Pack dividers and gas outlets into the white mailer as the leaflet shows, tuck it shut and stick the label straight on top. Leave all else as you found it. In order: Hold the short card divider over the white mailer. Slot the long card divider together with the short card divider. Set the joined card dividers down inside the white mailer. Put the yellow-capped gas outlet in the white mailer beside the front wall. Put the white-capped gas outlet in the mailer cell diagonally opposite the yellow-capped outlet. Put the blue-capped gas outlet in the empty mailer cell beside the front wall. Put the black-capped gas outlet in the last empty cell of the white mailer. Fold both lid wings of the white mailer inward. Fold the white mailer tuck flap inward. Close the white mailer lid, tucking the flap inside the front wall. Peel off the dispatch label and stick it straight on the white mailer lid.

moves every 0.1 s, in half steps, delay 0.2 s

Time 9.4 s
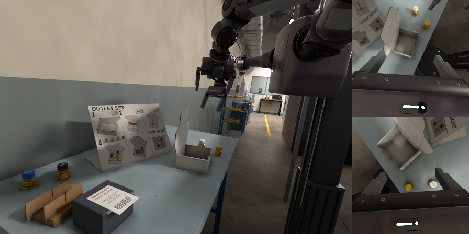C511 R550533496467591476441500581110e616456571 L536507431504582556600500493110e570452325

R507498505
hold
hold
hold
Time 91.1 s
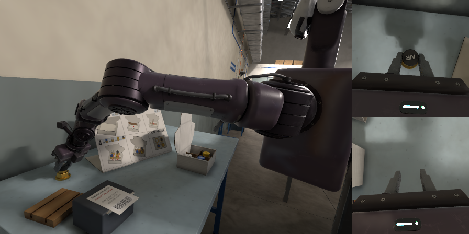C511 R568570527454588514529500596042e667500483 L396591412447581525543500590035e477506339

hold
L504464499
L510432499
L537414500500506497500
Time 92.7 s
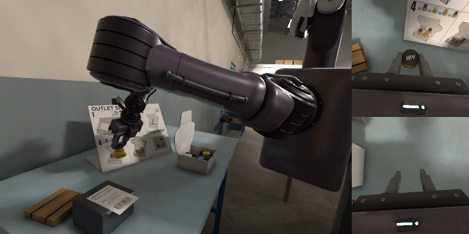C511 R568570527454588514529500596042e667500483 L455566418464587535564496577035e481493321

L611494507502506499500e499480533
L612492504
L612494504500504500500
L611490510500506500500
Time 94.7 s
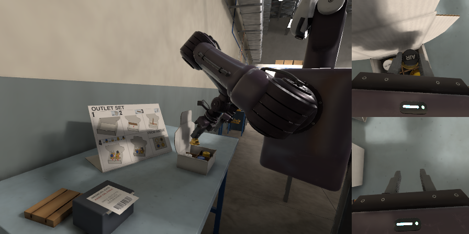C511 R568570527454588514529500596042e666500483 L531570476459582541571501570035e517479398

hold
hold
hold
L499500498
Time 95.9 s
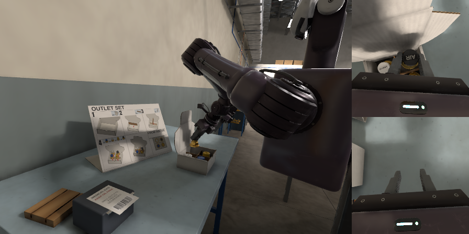C511 R568570527454588514529500596042e666500483 L530573476458581541571500571035e517481398

L500568494
L502548496
L502526496502500499510
L502510496502500499507e495518504
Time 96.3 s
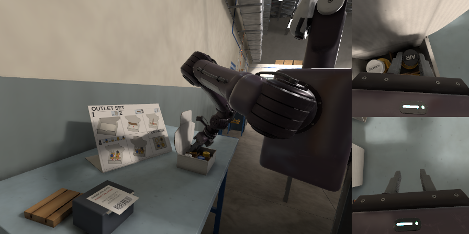C511 R568570527454588513529500596042e666500483 L530589476458581541571500571035e517490402

hold
hold
hold
hold
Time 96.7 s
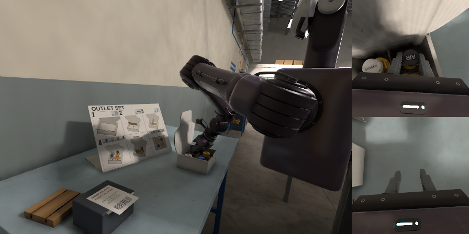C511 R568570527454588514529500596042e666500483 L530590476458581542571500571042e517492402

hold
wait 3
L499496496
hold
hold
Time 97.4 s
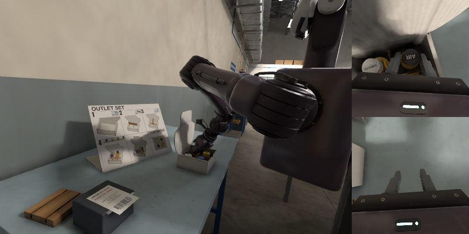C511 R568570527454588514529500596042e666500483 L530590476459581542571499571042e516492402

hold
R469470479492486497484 L500462497
R438444464485472495500 L499428493500500500484
R425432456488468492500e413442519 L491424468500506500500
R430434452495464491500 L486434441499512498500
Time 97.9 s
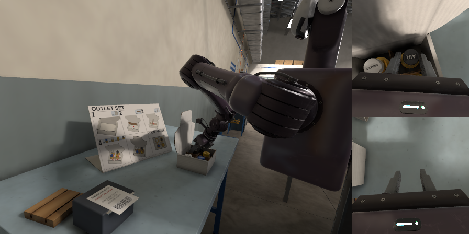C511 R563566525454589506522504598042e659495486 L531584476459581542571499571042e515487400

R430436455504458489500 L485438424499518498500
R430444458510454487500 L484438419497522497500
R435456461512450487500 L480434425496526498500e444454403
R442466466512448487500 L476430431494530500500
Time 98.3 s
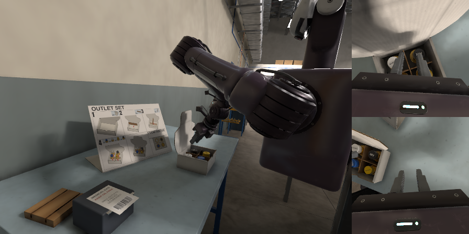C511 R547552515462592492492505600026e639483487 L527570463464581546578499563026e503476384

R453470467514450485500 L471422448494534500500
R464474465514450485500 L463418463493540501500
R476482463514450485500 L450424472486546502500
R486490465514450485500 L435436474480550504500
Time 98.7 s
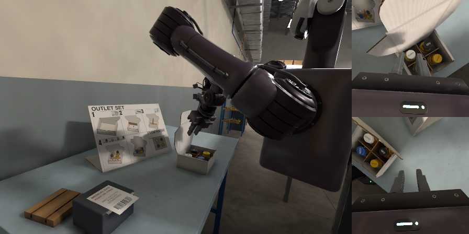C511 R535545508477597489455499589026e618473481 L521553450476583550591501542026e492470359

R490504469513450484500 L426450472478550505500
R491518474511450482500 L424462470477550504500e496496456
R492530475513450481500 L434474475474548504500e507488486
R495534478511454482500 L450484485473548502500e514482522
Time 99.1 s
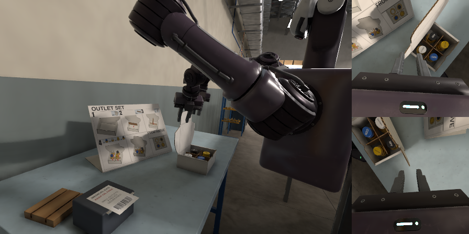C511 R531544501492599493424499565026e605468473 L506540444492590543600507505026e489470343

R500524487505472488500 L483502502469546500500
L513522515464540501500
L537552513457528502500
L548568504457514502500
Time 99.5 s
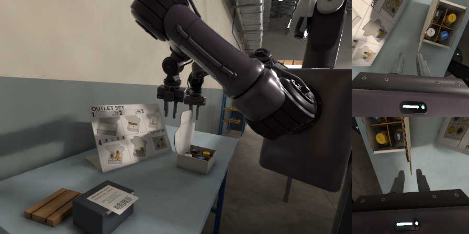C511 R529550497505600499409505542026e597467468 L497539442504597523595504468026e494465354

L531546497474506501500
R500498494 L509514495
L499500493500500500500
hold
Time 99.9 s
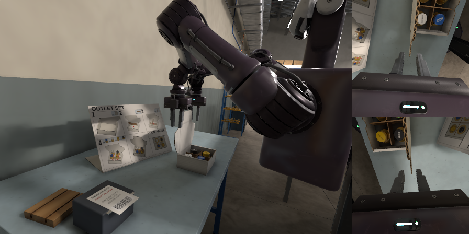C511 R530550498504600498409505542026e597467468 L505550444504600498591495458026e500465369

hold
hold
R506500500 L503500503
R507500499 L503500503
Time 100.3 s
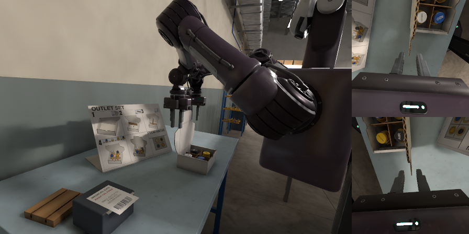C511 R529550497505600499409505542026e597467468 L504550443504600498591495458026e500465369

hold
hold
R499508498498498501500 L502510496
R497520503 L503520497500498500500
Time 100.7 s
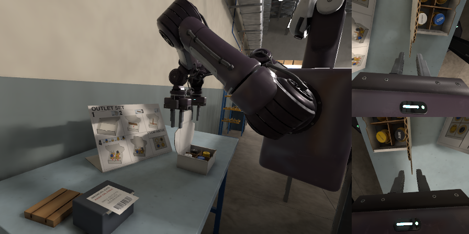C511 R530550498505600499409505542026e598467468 L505550444504600498591495458026e500466370

R500532503 L502530499
R502536499500500500474 L502536499500500500474
R503530497 L502532496
R505518496 L505520496
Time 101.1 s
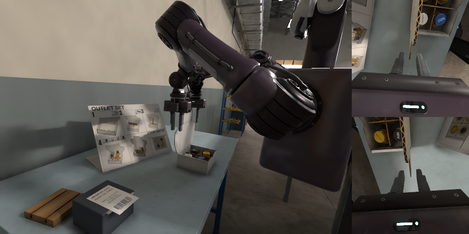C511 R530555498504600498409505541026e597470471 L505555444504600498591495459026e498469371

R503508495
L502500496
hold
R502498499
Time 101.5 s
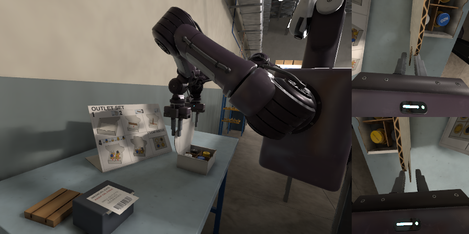C511 R530559498504600498409505541008e597472472 L505559444504600498591495459003e497470371

hold
hold
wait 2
R507498496502512499500 L506498495498486501500
R513498494502528499500 L510498494497470500500
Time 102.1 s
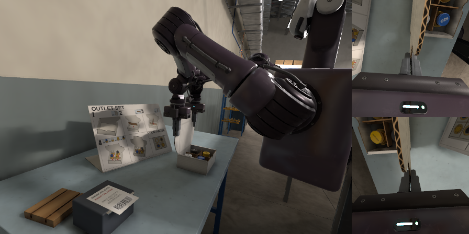C511 R530559498504600498409505541002e597472472 L505559444504600498591495459002e497470371

R518498490503548497500 L518498493497454500500
R524498485503562497500 L523498493497438503500e499508508
R523498481503570497500 L529498497496428501500e509496511
R522498476503576497500 L530498501496424501500e510500515
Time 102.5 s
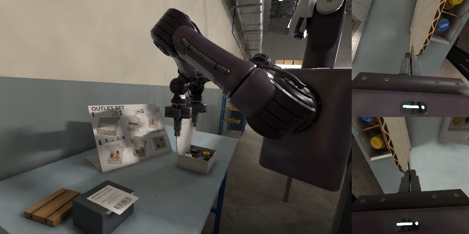C511 R532559497504600498424504564002e601473475 L507559443504600498599495485002e496471371

R516498473505576496500e507498502 L529498504496424501500e513500518
R512498471503576497500e502494496 L528498508496424501500e513502521
R509498471502576496500e497496497 L526498512496424501500e515502524
R507498471502572496500e493498495 L524498516496428501500e516500525
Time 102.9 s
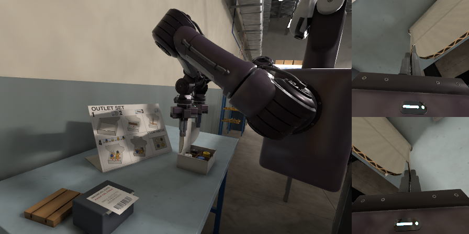C511 R535559492504600498471503596002e606473477 L513559444504600498591497542002e498471373

R502498472503568497500e490500498 L520500517497432500500e512508526
R499498474503562497500e488498492 L517500517498438501500e512508524
R497498479500552497500e485498492 L513500515498448501500e515500521
R499498483500538497500 L508500512497462500500e513502518
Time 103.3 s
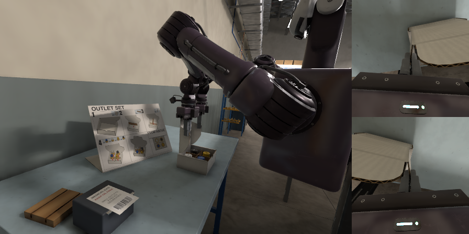C511 R536559486504600499525500597002e606472476 L518559447504600498556500583002e501471377

R499498490500522497500 L505500506500480500500
R500498494499504498500 L503500500500498500500
R504498502499482498500 L499500493500520500500
R508498509497462500518 L495500485502540499518
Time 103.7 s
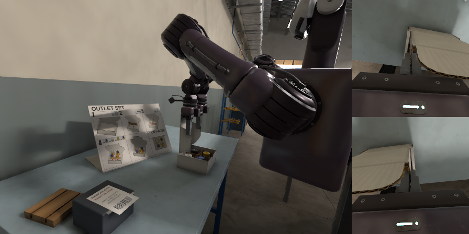C511 R535559484504600498547499588002e605472476 L519559450504600498534501594002e502471379

R509498516497444500500 L492500481503556497500
R507498520497436500500 L487500479502564499500
R504500520497434500500 L486500480503566500500
R501498520497436500500 L484500482503564500500
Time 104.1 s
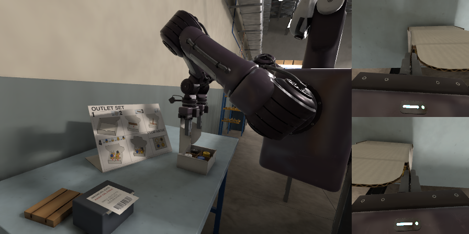C511 R536559487504600498516501599002e606470475 L517559447505600498563499578002e502468375

R498496520498446501500 L484498487502554499500e509484492
R499492514498460501500e489502496 L487492490502540499500
R500480506498478501500e490502498 L492478494502522499500
R500466500500492500500 L497464497
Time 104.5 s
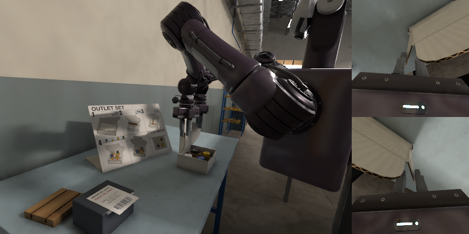C511 R536559492505600498472503596020e604469473 L514559444504600497590497543020e503464372

R500458497 L499458498
R499458496500498500500 L503456497503496500506
R502466496500480503500 L516448500512480495500
R503474495501458507500 L525440502522464489500
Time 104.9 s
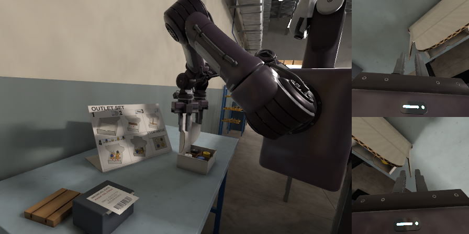C511 R535551492505600498465503594020e604465471 L513551444505600498593497538020e505461370

R501480502501450507500 L518442503527456485500
R496486511501448507500 L505450503524452482500
R487496527501448504500e483508499 L494460505519452479500
R482504537501450502500e467518499 L488466508517454477500
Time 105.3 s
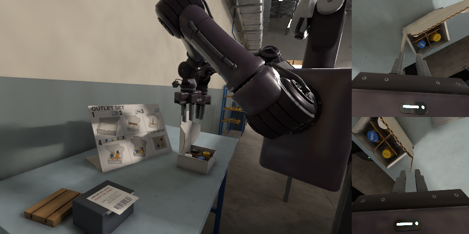C511 R535546493501600499438501579020e608462469 L517539445511598517578481560026e496463356

R485520523500450500500e469518500 L484472509516454476500
R494530502502452499500e478520505 L485474505515454471500
R500520494502470499500e487516506 L489474502514456470500
L490476503511458470500
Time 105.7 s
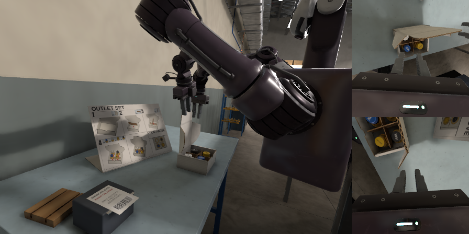C511 R532549499500600499413500549020e603465470 L513532447519592535546460579026e489470345

L492482507510458468500
L495488507508458464500
R503500500 L495492507507460462500e482540470
L495496504504460462500e487536472
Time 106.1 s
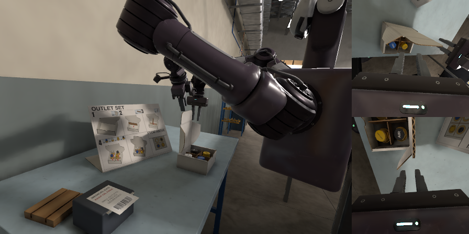C511 R532550498500600500409500541020e603466470 L511527448527582550507447584026e484479337

L497500500503462461500
L497502497503464461500
L495502494500464460500
L493504492499464459500
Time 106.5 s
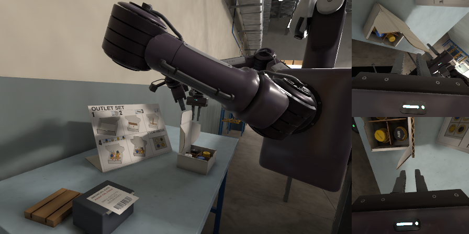C511 R532551498500600500409500541020e603466470 L509527449533572562465449578026e481488329

L493508492498466457500
L495508494496468456500
L496512501496468456500
L499514508494468456500
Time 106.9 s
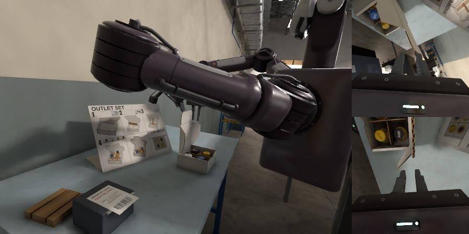C511 R532550498500600500409500541020e603466470 L507529448537561570431467565026e480496322

L504518520492468454500e497518505
L505518527493470458500
L506512519495482475500
hold
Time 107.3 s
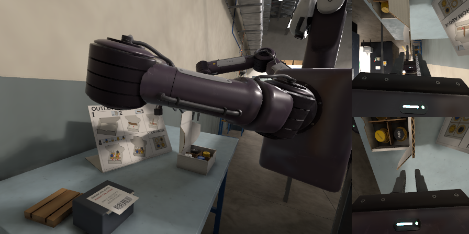C511 R532550498500600500409500541020e603466470 L507532451538552577411498546026e479501321

hold
hold
hold
hold
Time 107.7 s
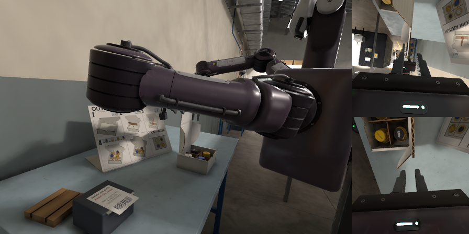C511 R532551498500600500409500541020e603466470 L507533452538550578409505541026e479502321

R502498499 L503498497
hold
hold
hold
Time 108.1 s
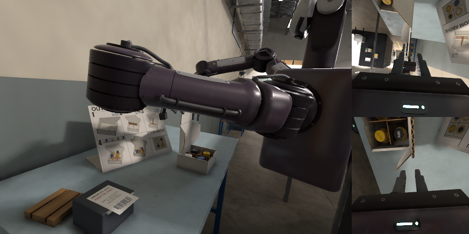C511 R531550498500600500409500541020e603466470 L507533452538550578409505541026e479502321

R504500499500500500480 L512506511503502503500
L520512523504504505500
L522518531503504503500
L520520536501502502474
L519518528
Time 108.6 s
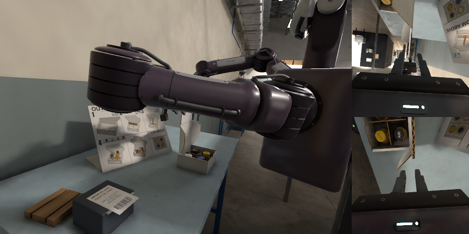C511 R532550498500600500409500541020e603466470 L509535455538550578410503543026e478502326

L513510518
L508504506
hold
L502498499
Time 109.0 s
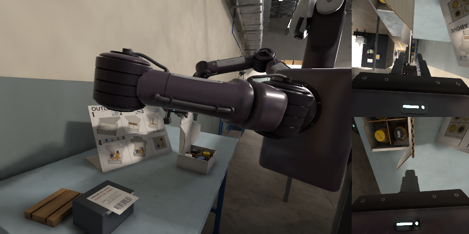C511 R532551498500600500409501541000e603466470 L512539461539550578410502543026e477503331

hold
hold
hold
hold
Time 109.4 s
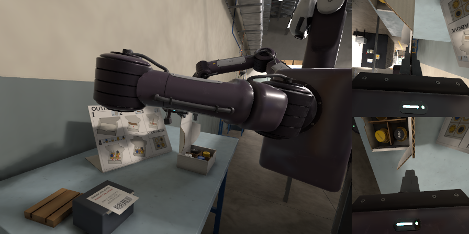C511 R532550498500600500409500541000e603466470 L512539461539550578410502543002e477503331

hold
L509498498505500515500
L515498495513500531500
L519500492520500548500e502488490
R504498499 L523504490528500560500
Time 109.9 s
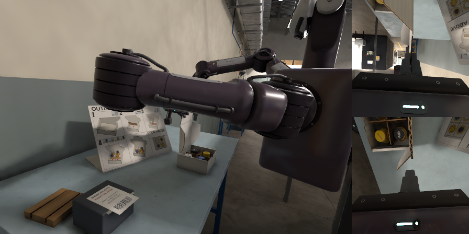C511 R531550498501600500409501541000e603466470 L513539461533549580410490543002e477503330

L525510489533500572500
L523514490535500575500
L519516494534500571500e497524503
L517518496532500565500e495520510
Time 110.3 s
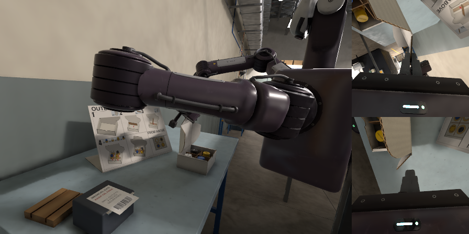C511 R532550498500600500409500541000e603466470 L518541458509539591429438534002e478504327

L516518497529502562500
L511518498527502559500
L507520499527500556500
L506522500528500558500
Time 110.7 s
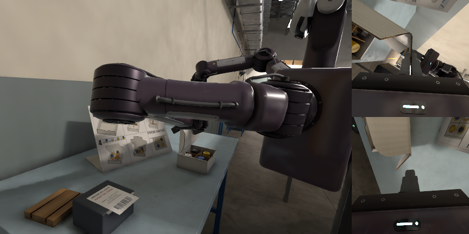C511 R532550498500600500409501541000e603466470 L521545457496518598468407516002e477512330

L503524500529500562500e503554553
L501524502529500565500e509556553
L500524503532500568500e513560539
L498524504530500566500e515562521
